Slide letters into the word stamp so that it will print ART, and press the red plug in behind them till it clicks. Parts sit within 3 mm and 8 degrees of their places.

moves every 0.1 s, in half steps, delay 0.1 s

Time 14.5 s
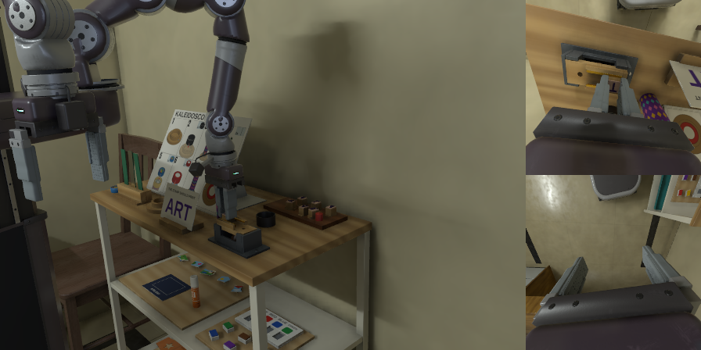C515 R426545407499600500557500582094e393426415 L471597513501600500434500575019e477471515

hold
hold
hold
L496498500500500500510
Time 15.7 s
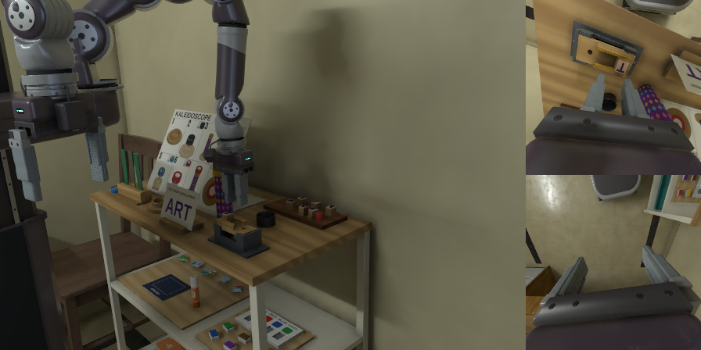C515 R426545407500600500557500582094e393426415 L479590517500600500420500560034e475463516

L596506545500436500504
L594504544500436500500
L594502546501436498500
L596504545501436498500
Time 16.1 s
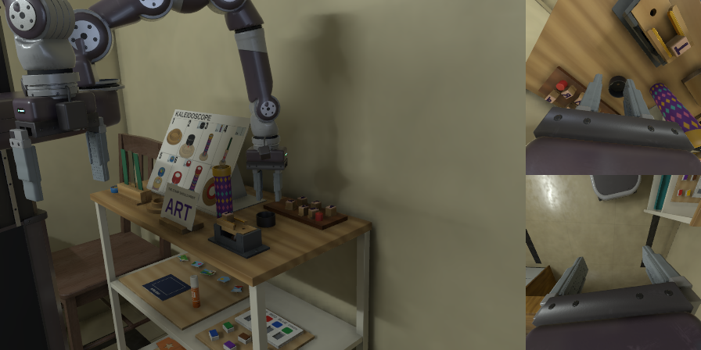C515 R426545407500600500557500582094e393426415 L500592527499600500402499518038e478468521

L594506544501436498503
L584506542501442498500
L576506536501448498500
L560508527501460498500
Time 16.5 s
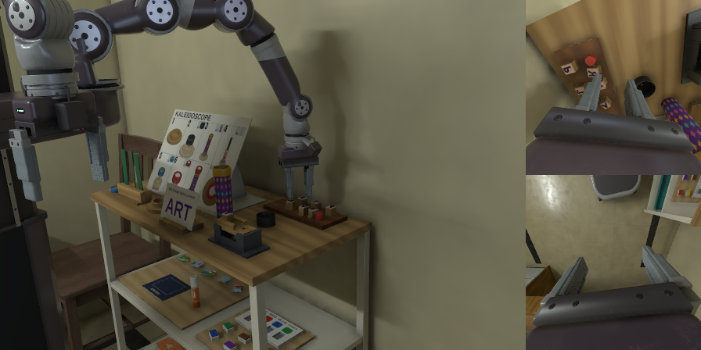C515 R426545407500600500557500582094e393426415 L519593536499600500404499473041e480478524

L542510520501472498500
L521514511502484496500
L505516504
L500510500501500498500
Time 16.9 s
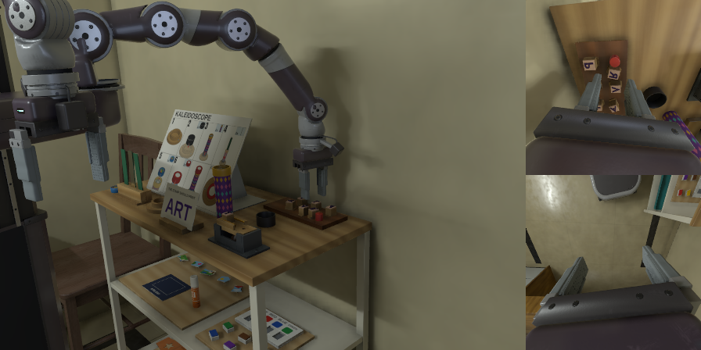C515 R426545407500600500557500582094e393426415 L527596539499600500410500456041e481488525

L498504499
hold
hold
L494510500500504500497
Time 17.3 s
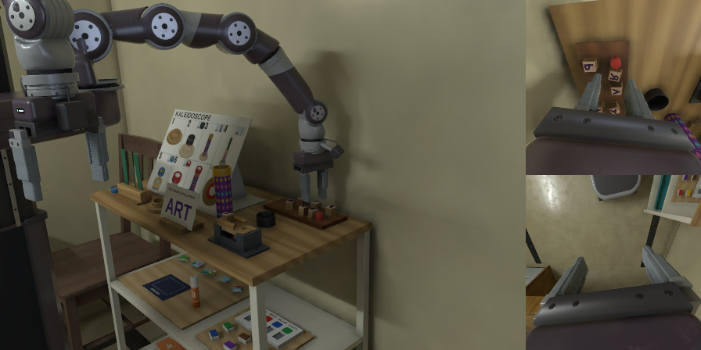C515 R426545407500600500557500582094e393426415 L528598539500600500410500456041e481490525

L492524499500506500500
L494534500500506500500
L496534498
L496526498
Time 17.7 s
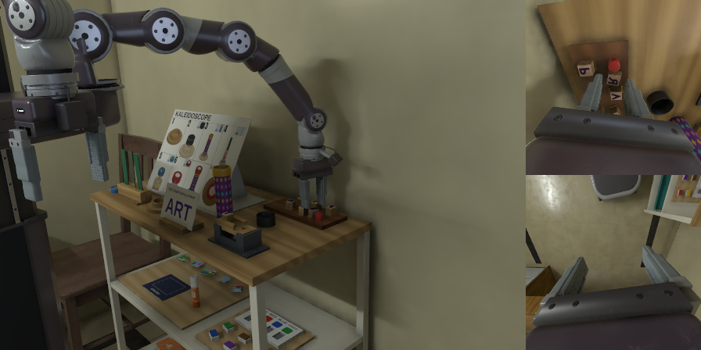C515 R426545407500600500557500582094e393426415 L527603539499600500409499459038e481494525

L496516498
hold
hold
hold
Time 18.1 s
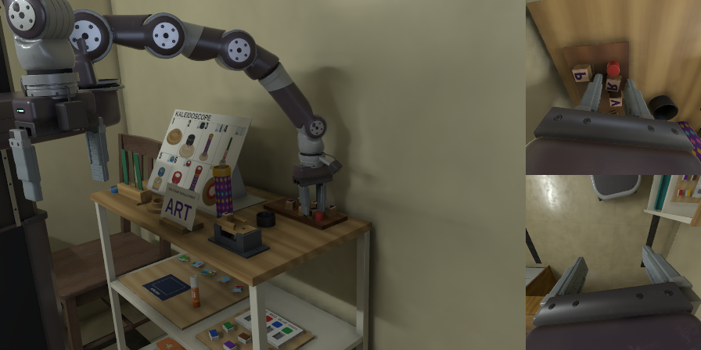C515 R426545407500600500557500582094e393426415 L527607539499600500409500459038e481499525

L497498501501500498462
hold
L498498499500500500500
hold
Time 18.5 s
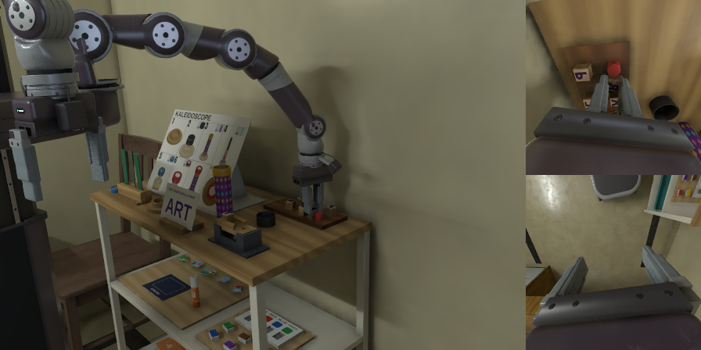C515 R426545407500600500557500582094e393426415 L527607539500600500409500459021e481499525

L498496499
L498488499
L496478498
L496462500
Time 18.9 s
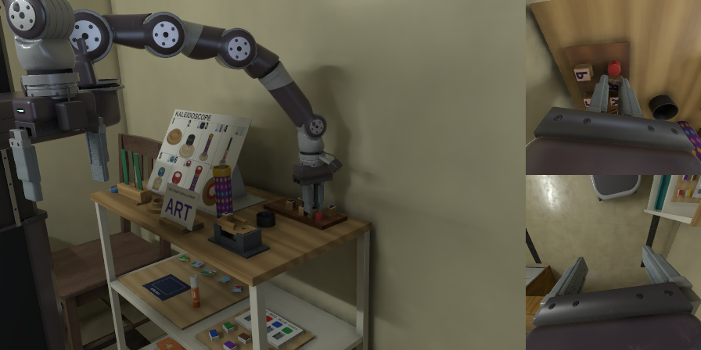C515 R426545407499600500557500582094e393426415 L527605539500600500409500459021e481498525

L497448501
L498450499
L496464498
L498480499
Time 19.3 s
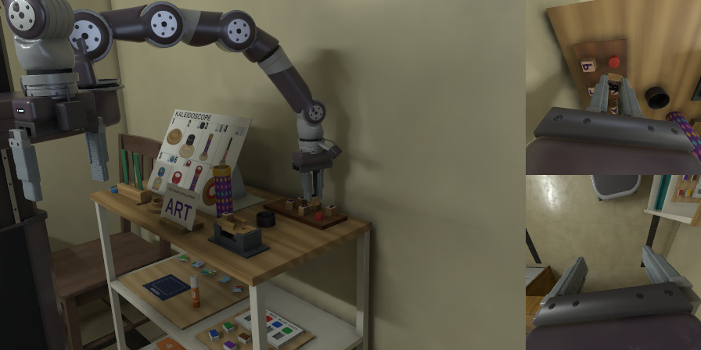C515 R426545407500600500557500582094e393426415 L527597539500600500409500459021e481489525

hold
hold
hold
L491494490500512500500
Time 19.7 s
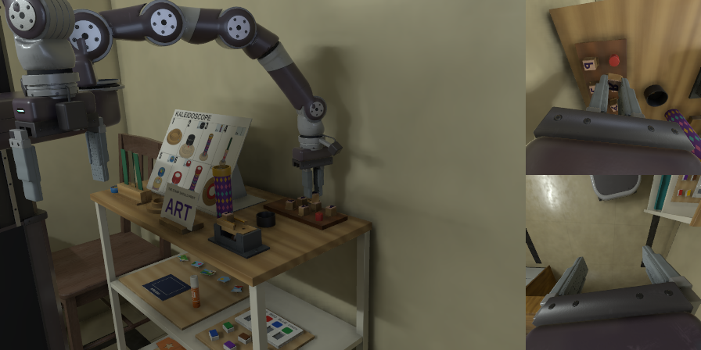C515 R426545407499600500557500582094e393426415 L527595539500600500409500459021e481487525

L487490479500528500500
L484484465500544500500
L480482455500556500500
L477480451500562500500
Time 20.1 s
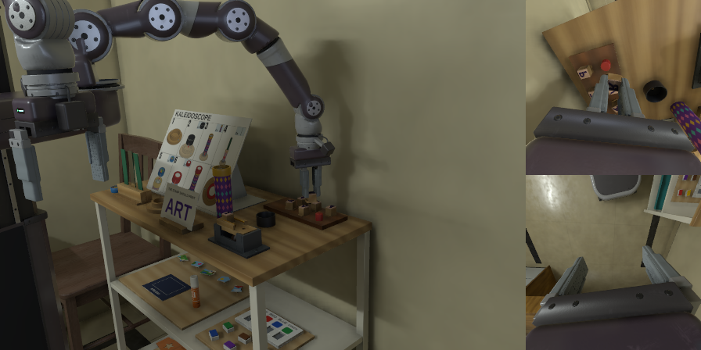C515 R426545407499600500557500582094e393426415 L525593534500600500402500482021e481483523

L477480451499564502500
L475482455499564502500
L473486456500564500500
L472488458500564500500
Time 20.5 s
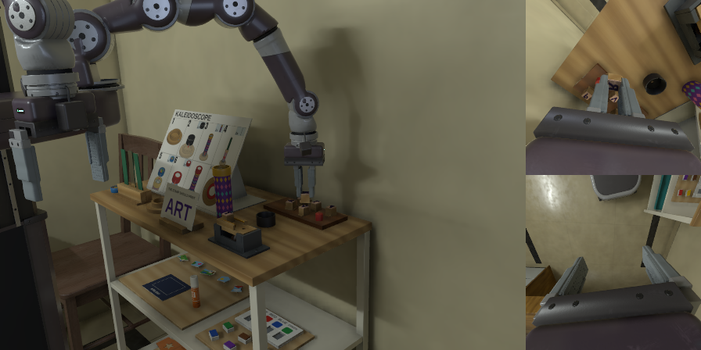C515 R426545407499600500557500582094e393426415 L520590524500600500404500529021e481476517

L471488460499564502500
L468490463499564502500
L465492466500564500500
L464496467500564500500
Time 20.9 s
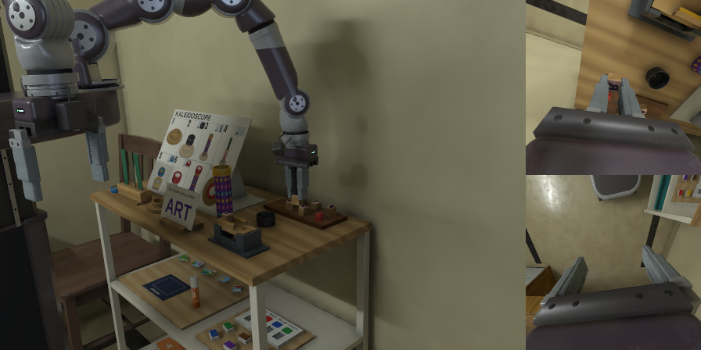C515 R426545407499600500557500582094e393426415 L514588516500600500428500570021e481470512

L463496469500564500500
L462496471500564500500
Re498500499 L459496474500562500500e502484484
L458498476500562500500
